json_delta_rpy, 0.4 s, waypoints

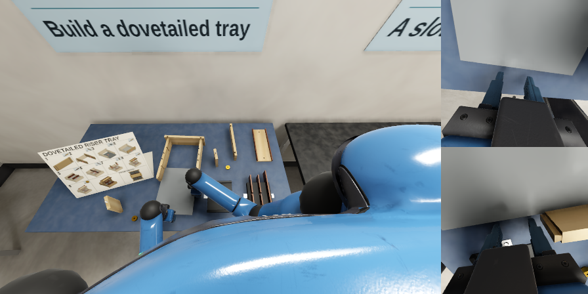R 361 20 17, 1 2 -100, 94 -35 1, 50. L 269 196 35, 1 0 -100, -38 -92 0, 40. Base. Camera 95 -21 856, 51 -17 -84, -31 -95 0

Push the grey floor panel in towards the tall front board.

{"right": {"position": {"x": 0.5, "y": 0.1, "z": -0.2}}, "left": {"position": {"x": -1.9, "y": -2.4, "z": -19.3}, "rotation": {"roll": 0.2, "pitch": 0.5, "yaw": 2.5}}, "base": {"forward": 0.1, "left": -0.1, "turn_left": 0.0}}
